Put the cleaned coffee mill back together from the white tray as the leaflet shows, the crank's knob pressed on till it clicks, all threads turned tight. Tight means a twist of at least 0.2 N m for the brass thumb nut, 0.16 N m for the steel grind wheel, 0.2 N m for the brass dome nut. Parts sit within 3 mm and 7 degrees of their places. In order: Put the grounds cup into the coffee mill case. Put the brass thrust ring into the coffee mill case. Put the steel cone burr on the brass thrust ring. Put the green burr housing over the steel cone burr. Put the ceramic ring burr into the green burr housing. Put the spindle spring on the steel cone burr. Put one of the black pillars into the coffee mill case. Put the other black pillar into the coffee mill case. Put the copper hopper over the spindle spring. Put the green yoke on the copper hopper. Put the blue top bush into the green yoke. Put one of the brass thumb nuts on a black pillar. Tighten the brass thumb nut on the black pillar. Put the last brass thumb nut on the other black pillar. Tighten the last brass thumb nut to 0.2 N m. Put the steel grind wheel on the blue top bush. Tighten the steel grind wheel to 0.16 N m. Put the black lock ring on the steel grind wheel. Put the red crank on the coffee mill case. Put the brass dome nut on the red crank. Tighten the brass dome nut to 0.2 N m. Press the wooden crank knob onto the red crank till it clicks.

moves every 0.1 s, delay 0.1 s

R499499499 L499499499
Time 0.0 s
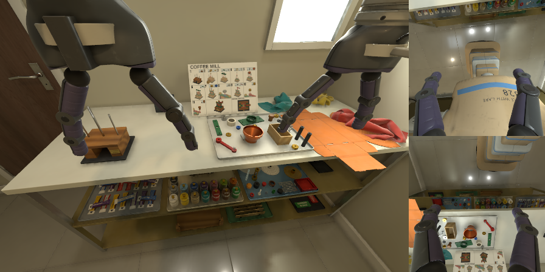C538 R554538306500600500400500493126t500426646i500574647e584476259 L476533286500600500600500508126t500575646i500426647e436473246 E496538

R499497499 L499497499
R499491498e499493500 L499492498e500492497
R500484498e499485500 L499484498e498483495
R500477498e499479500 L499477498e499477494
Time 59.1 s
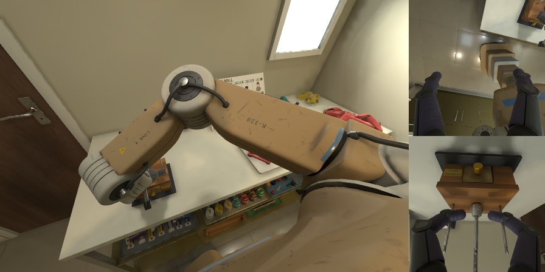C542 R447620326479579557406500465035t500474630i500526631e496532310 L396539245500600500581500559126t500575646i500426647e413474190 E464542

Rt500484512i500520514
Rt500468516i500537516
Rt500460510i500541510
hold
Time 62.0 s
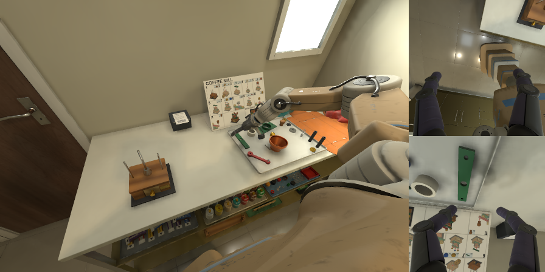C542 R549627401472585545415500447072t500455646i500544646e598542329 L395539245500600500581500559126t500575646i500426647e412474190 E464542

R535501536
R525500526500499499500
R514498513
R505497504
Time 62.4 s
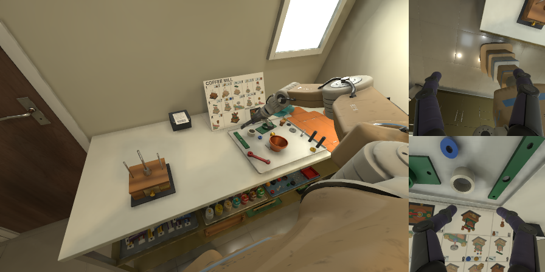C542 R564629417471585543417500445072t500455646i500544646e589545334 L395539245500600500581500559126t500575646i500426647e412474190 E464542

R501498499
hold
hold
hold
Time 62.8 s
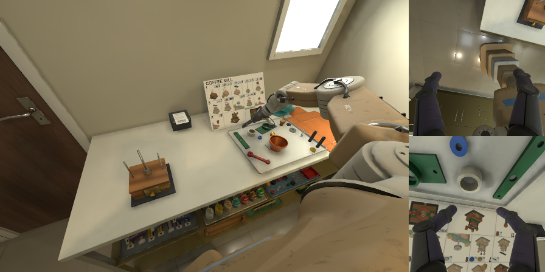C542 R565629418471585543417500445072t500455646i500544646e588545335 L395539245500600500581500559126t500575646i500426647e412474190 E464542

R499498498
R498497497
hold
R499497497
hold
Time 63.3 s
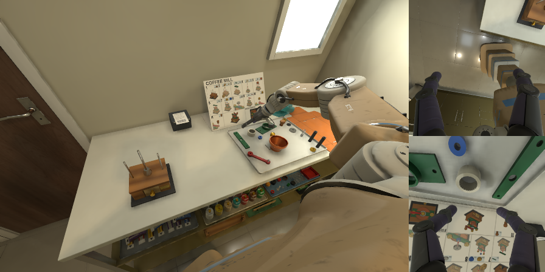C542 R564628418472585544416500445072t500455646i500544646e588545335 L395539245500600500581500559126t500575646i500426647e412474190 E464542

hold
B500499500
B498492500
B495481500
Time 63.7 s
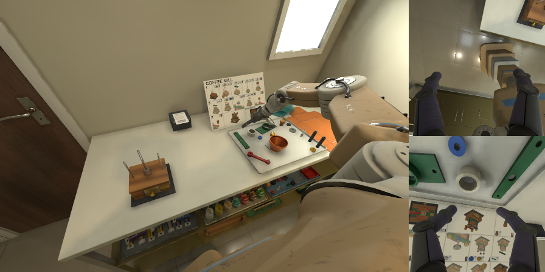C542 R565628418472585544416500445072t500455646i500544646e589545335 L395539245500600500581500559126t500575646i500426647e412474190 E464542

B491469500
B489460500
B488453500
B487451500
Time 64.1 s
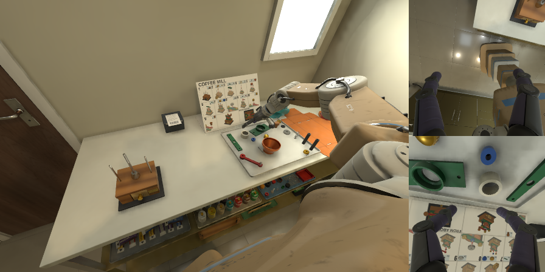C542 R565628418472585544416500445072t500455646i500544646e587545334 L396539245500600500581500559126t500575646i500426647e410474189 E464542

B487453500
B489461499
B492469499
B496483500
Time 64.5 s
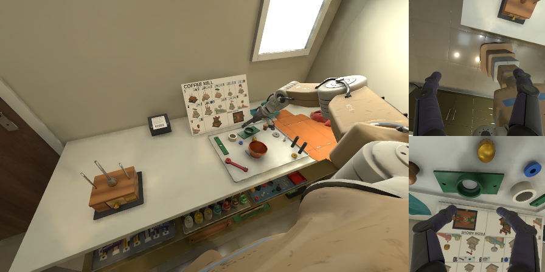C542 R564629418471585543417500445072t500455646i500544646e586545334 L395539245499600500581501559126t500575646i500426647e409474189 E464542

hold
hold
hold
hold
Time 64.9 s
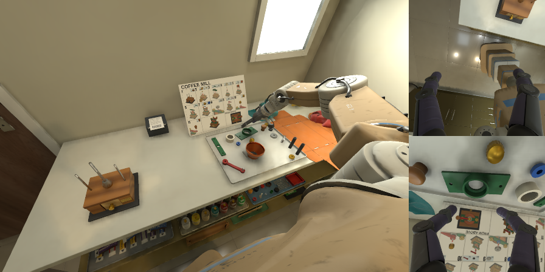C542 R564628418472585544417501445072t500455646i500544646e589545335 L394539245500600500581500559126t500575646i500426647e412474190 E464542

hold
hold
hold
hold
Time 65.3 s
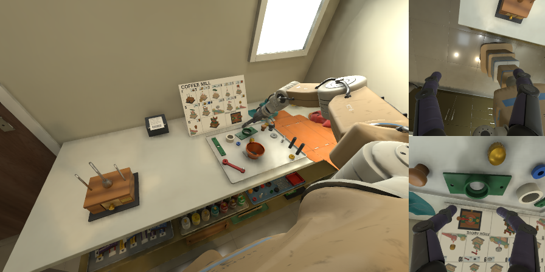C542 R564629418472585543416500445072t500455646i500544646e588545335 L395539245500600500581500559126t500575646i500426647e412474190 E464542

R500509498
R501520499
R501526499
R500524499
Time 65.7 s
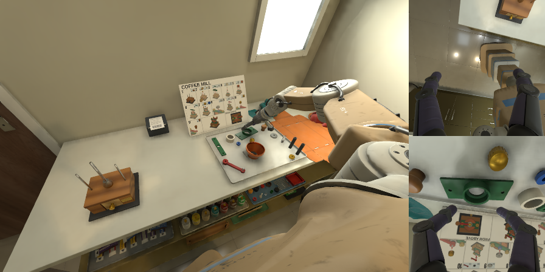C542 R565634418472586543417500445072t500455646i500544646e587548335 L395539245500600500581500559126t500575646i500426647e412474190 E464542

R500518498 L500499498
R500512498
hold
hold
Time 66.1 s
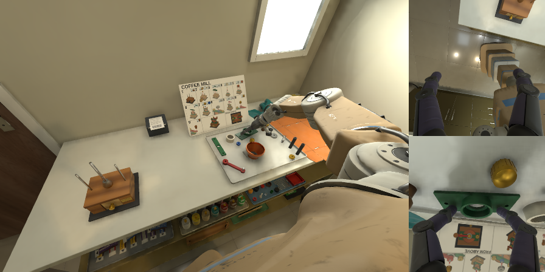C542 R565642418472585543417500445072t500455646i500544646e583554336 L395539245500600500581500559126t500575646i500426647e412474190 E464542

R500498498
hold
Rt500506500i500494500
Rt500512500i500488500
Rt500508500i500492500
Rt500507499i500489499
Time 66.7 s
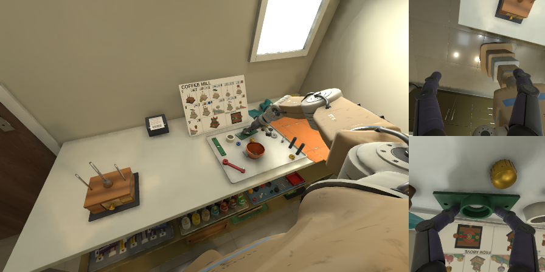C542 R565642418471585544416500445058t500463646i500538646e583554336 L395539245500600500581500559126t500575646i500426647e412474190 E464542

Rt500515496i500476494
Rt500526492i500463487
Rt500526492i500463487
R500494499t500529491i500460485
R499487498
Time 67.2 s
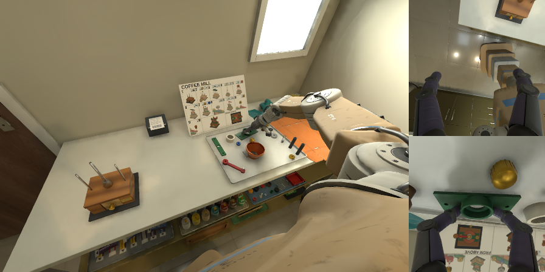C542 R565642418472585543417500445051t500466645i500534646e583554336 L395539245500600500581500559126t500575646i500426647e412474190 E464542

R498476498
R495467495t500527492i500461486
R480465485500501500500
R464467473500503500500
